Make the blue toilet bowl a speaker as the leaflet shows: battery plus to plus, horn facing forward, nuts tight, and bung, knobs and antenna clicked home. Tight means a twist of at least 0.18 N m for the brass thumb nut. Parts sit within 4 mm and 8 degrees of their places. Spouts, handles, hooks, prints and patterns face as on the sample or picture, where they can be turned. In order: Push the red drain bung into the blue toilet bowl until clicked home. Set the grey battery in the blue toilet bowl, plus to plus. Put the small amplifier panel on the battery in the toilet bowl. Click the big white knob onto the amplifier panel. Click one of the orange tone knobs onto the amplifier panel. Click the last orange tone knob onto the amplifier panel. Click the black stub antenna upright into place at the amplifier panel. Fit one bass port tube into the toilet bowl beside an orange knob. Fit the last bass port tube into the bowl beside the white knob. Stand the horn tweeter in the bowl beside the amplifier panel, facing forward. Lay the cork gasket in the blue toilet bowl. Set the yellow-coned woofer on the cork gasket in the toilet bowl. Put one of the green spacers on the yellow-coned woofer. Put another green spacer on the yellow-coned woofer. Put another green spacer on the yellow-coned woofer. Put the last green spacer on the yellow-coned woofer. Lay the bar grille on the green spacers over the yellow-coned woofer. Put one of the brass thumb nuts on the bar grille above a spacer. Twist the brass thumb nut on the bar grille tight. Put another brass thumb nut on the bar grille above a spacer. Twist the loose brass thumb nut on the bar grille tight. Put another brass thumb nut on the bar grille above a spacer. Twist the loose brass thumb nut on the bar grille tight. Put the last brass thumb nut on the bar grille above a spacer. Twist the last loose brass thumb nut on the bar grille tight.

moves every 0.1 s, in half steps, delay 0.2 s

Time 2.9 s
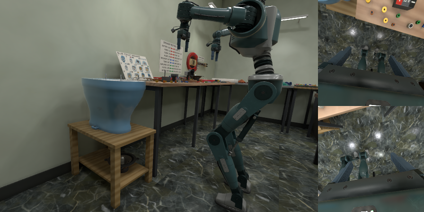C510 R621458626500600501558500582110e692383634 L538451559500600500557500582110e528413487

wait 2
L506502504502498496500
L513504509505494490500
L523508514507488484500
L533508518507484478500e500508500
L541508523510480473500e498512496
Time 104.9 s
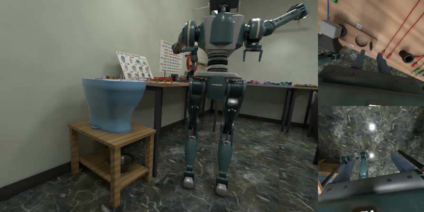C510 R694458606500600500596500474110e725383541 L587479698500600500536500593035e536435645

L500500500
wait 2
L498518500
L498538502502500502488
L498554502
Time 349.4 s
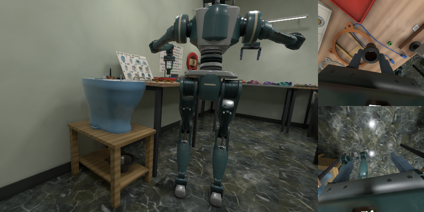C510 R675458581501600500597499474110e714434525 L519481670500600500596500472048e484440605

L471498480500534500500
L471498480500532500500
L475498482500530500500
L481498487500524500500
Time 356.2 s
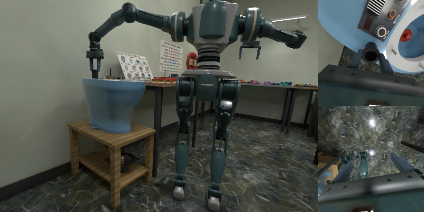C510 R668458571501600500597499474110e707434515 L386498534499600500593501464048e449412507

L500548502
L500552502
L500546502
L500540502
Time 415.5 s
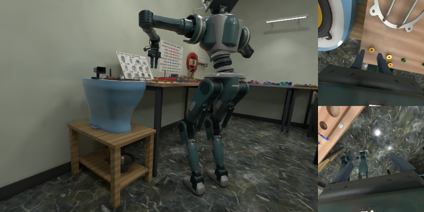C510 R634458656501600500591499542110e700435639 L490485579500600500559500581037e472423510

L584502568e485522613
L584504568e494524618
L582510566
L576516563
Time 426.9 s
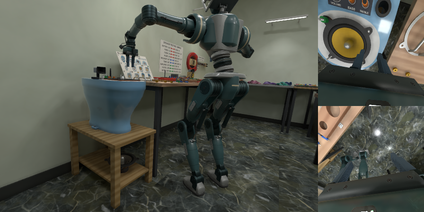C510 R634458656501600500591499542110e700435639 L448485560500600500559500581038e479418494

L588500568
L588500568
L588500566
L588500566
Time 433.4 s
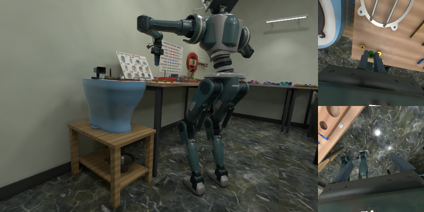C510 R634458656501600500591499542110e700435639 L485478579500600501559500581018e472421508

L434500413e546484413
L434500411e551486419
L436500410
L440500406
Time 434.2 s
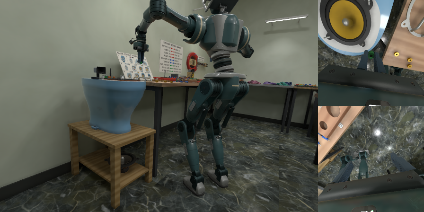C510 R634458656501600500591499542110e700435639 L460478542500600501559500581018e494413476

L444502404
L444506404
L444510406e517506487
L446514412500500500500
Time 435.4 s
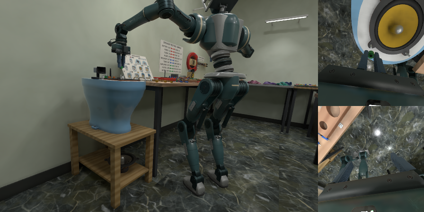C510 R634458656501600500591499542110e700435639 L438492505500600501559500581018e501415470

L500500500
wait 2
L500514500
L498526500498500500500
L498530502
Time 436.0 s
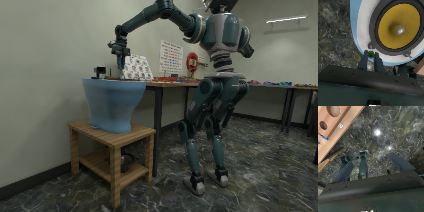C510 R634458656501600500591499542110e700435639 L438492505500600501559500581018e500415471

L498528502
L500526500
L500524498e494512504
L500526500
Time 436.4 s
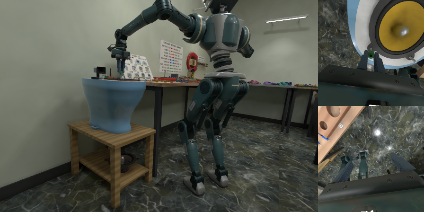C510 R634458656501600500591499542110e700435639 L438499505500600500559500581018e498416472

L500528500
L500524500
L500518500
L500510500
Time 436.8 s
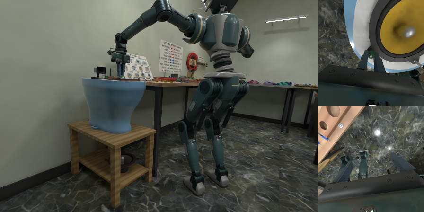C510 R634458656501600500591499542110e700435639 L438504505500600500559500581018e497418473

hold
hold
L500502500
hold
hold
hold
L500500500
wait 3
L500500500500500500512
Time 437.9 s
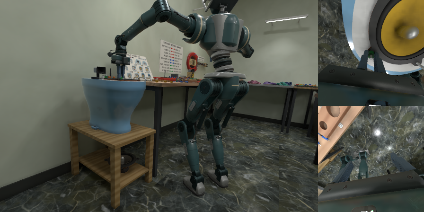C510 R634458656501600500591499542110e700435639 L438506505500600500559500581018e497418473

L500502500
hold
L500502502
hold
hold
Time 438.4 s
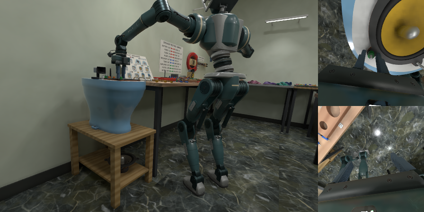C510 R634458656501600500591499542110e700435639 L438506506500600500559500581030e496418473

L500496500
L500482500
L502462500
L506440506
L511426517500500500508
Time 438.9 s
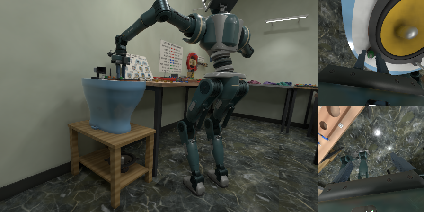C510 R634458656501600500591499542110e700435639 L438502506500600500559500581030e498417473

L527432542
L544448567
L553468584e498496502
L556482590e485504511
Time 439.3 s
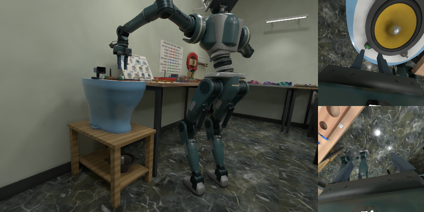C510 R634458656501600500591499542110e700435639 L442489512499600500559500581038e501413471

L558490594e479506515
L560496592
L560498592
L558500592
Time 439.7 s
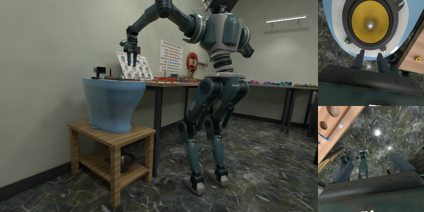C510 R634458656501600500591499542110e700435639 L454485532499600500559501581038e497414474

L560502592
L560500592
L558500592
L558500592
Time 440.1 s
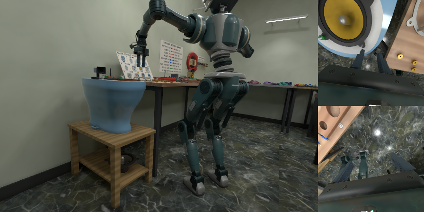C510 R634458656501600500591499542110e700435639 L467485552500600500559500581038e487415483

L558500592
L558500592
L560500594
L560500592
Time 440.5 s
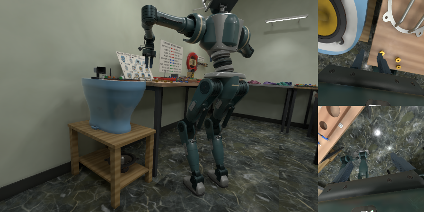C510 R634458656501600500591499542110e700435639 L480485571500600500559500581038e475419501

L558500592
L558500592e478516615
L558500592e487508613
L560498592
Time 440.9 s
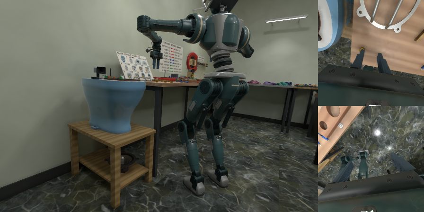C510 R634458656501600500591499542110e700435639 L494485594500600499559500581038e469424525

L560500592
L560500592
L558500590
L558500592
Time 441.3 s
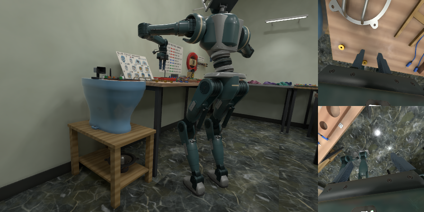C510 R634458656501600500591499542110e700435639 L506485612500600499559501581038e470427550

L560500592e539502601
L560500592e546500595
L560498592e552500590
L558500592e559502584
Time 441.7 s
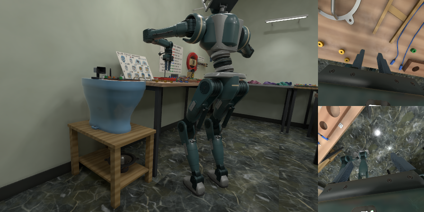C510 R634458656501600500591499542110e700435639 L519485631500600499559500581038e479428572

L558502592e569502585
L558504592e577502581
L558508590e581504571
L555516584e586506566
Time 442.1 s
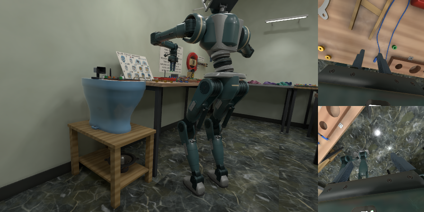C510 R634458656501600500591499542110e700435639 L531485652500600499559501581038e494428591

L544528567
L527536546
L512540525
L501538508
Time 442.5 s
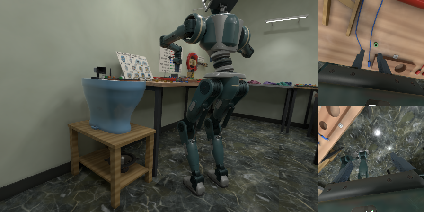C510 R634458656501600500591499542110e700435639 L542489668500600499559501581038e510430602

L500536500
L498532500
L500520500
hold
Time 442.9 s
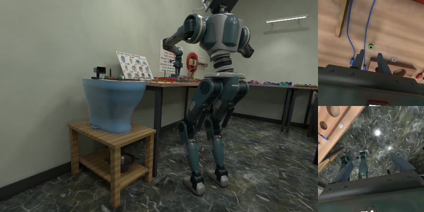C510 R634458656501600500591499542110e700435639 L543497670500600500559500581038e512435602

hold
hold
hold
L498514500
L498528500500500500492
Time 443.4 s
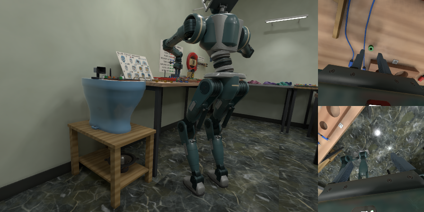C510 R634458656501600500591499542110e700435639 L543499670500600500559500581038e512435602

L500540500
L500542500
L500536500
L500526500
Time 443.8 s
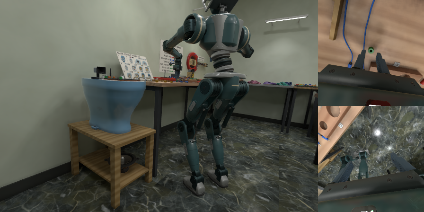C510 R634458656501600500591499542110e700435639 L543507669500600500559500581030e514439602

L500514500
hold
hold
L500500500500500500471
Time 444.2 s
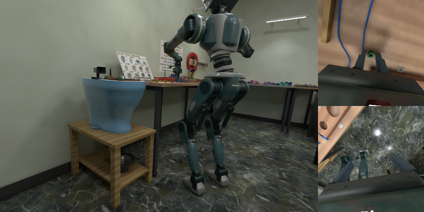C510 R634458656501600500591499542110e700435639 L543510669500600500559500581030e515441602

hold
hold
hold
hold
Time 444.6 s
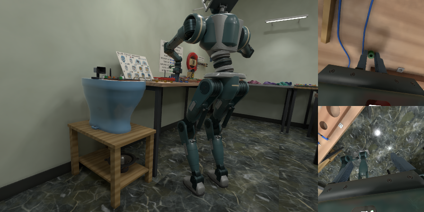C510 R634458656501600500591499542110e700435639 L543510669500600500559500581018e515441602

hold
L500480500
L500458500e488472501
L494430496
L489412489
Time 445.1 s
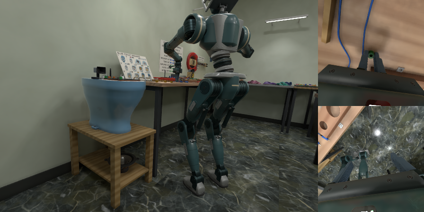C510 R634458656501600500591499542110e700435639 L543507670500600500559500581017e514438602

L474404476
L460408461
L443424448e429460457
L432442435e422466443
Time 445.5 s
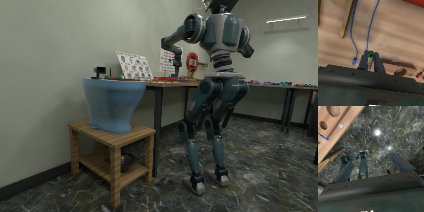C510 R634458656501600500591499542110e700435639 L539489666500600500559500581017e503429598

L425464427
L421480425
L419494423
L419500423
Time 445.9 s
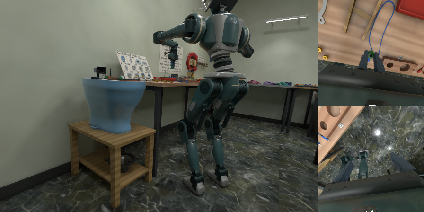C510 R634458656500600500591499542110e700435639 L522477650500600501559500581017e487424584

L419502423
L419502423e452496405
L419502423500500500500e460492405
L421500423e468494406
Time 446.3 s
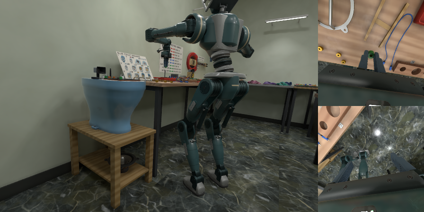C510 R634458656500600500591499542110e700435639 L507477635500600500559500581017e475425564

L419500423e474494402
L419500423
L419500423
L419500423
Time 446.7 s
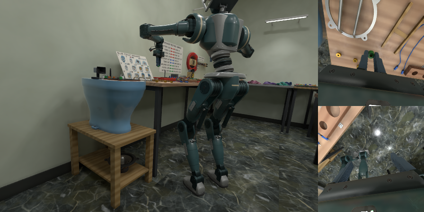C510 R634458656501600500591499542110e700435639 L489477618500600501559499581017e469423543

L419502423
L419502423
L419500423
L419500423
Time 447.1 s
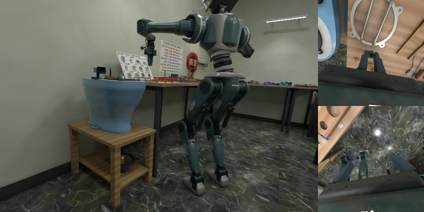C510 R634458656500600500591499542110e700435639 L472477601500600501559499581017e469422524

L421500423
L419500423
L419502423
L419504425
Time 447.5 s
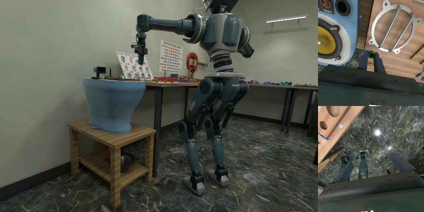C510 R634458656501600500591499542110e700435639 L454477584500600501559499581017e472421510

L421510425
L425516427
L438526440
L457536459
